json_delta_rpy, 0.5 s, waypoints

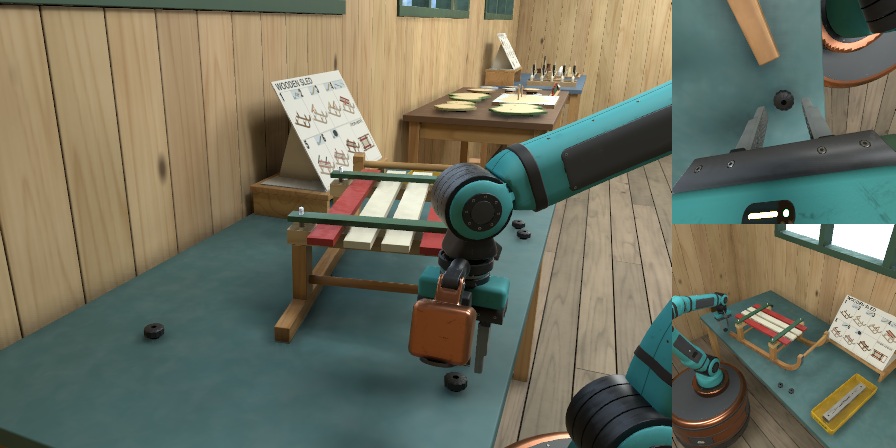R 311 101 49, 0 0 -100, -99 11 0, 48. Camera 275 813 482, 27 -91 -33, -96 -28 0

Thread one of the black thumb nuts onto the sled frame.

{"arm": {"position": {"x": 0.0, "y": -0.1, "z": -32.4}}}
